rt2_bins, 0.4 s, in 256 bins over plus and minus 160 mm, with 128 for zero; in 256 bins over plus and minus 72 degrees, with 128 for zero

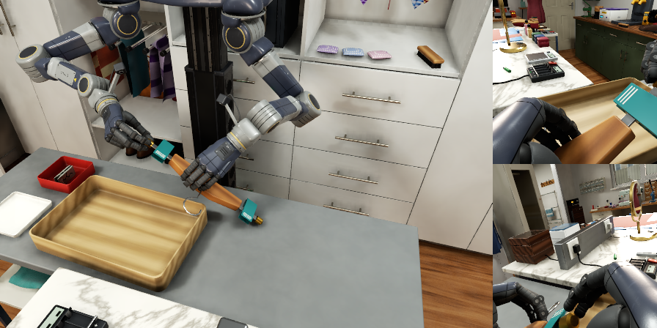R 480 80 219, -4 82 -57, 94 22 26, 22, tips 15 29 124, 24 65 125, 6 66 125, -10 42 57, -22 42 51. L 484 200 143, 2 -63 -77, -98 15 -14, 40, tips 15 -19 124, 21 -73 125, 4 -74 125, -12 -73 122, -27 -69 109. Base. Camera 1142 561 743, -75 -24 -61, -31 95 0

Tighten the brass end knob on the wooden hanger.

0 128 127 128 113 64 181 188 128 126 128 128 129 128 128 129 128 128 127 131 128 126 133 128 128 128 128 128 128 188 128 128 128 128 128 128 128 128 128 128 128 128 128 128 128 128 128 128
